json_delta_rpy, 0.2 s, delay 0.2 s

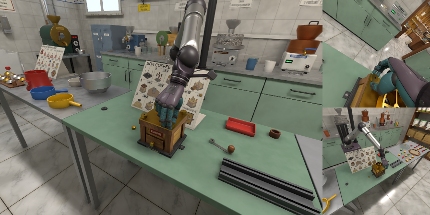R 667 274 140, 0 0 -100, 100 -5 0, 22, tips 15 28 124, 23 66 125, 6 65 126, -10 40 66, -21 39 59. Base. Camera 1068 461 419, -78 -44 -45, -51 86 4

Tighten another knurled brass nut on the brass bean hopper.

{"arm": {"grip": 0.19, "thumb": {"thumb_x": 0.6, "thumb_y": 2.6, "thumb_z": -1.3}, "index": {"index_x": -0.4, "index_y": -2.1, "index_z": -0.3}, "middle": {"middle_x": -0.5, "middle_y": -3.2, "middle_z": -0.9}}}
